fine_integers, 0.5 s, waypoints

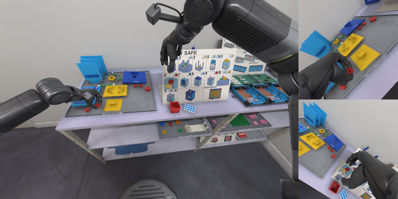R 527 -106 269, -1 0 -100, 99 13 -1, 48, tips 15 15 124, 24 78 125, 6 78 125, -10 41 66, -21 39 60. L 531 251 45, 1 -3 -100, -97 23 -2, 16, tips 15 -31 124, 24 -62 125, 6 -62 125, -10 -43 56, -22 -42 51. Base. Head -4 38. Camera 156 -5 471, 68 -6 -73, -7 -100 1
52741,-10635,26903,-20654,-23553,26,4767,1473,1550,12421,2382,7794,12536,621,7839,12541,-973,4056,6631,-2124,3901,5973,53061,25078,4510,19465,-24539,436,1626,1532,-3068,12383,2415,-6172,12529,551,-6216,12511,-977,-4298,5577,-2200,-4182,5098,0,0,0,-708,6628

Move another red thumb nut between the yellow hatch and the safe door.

65159,-4726,25828,-24411,-19799,-4,4769,1443,1555,12431,2380,7802,12535,618,7856,12545,-975,4050,6658,-2101,3890,5999,53073,25086,4469,19472,-24541,435,133,1636,-4384,11978,2283,-5459,12319,542,-5493,12220,-990,-4234,5598,-2168,-4182,5096,3,9,0,-689,6610
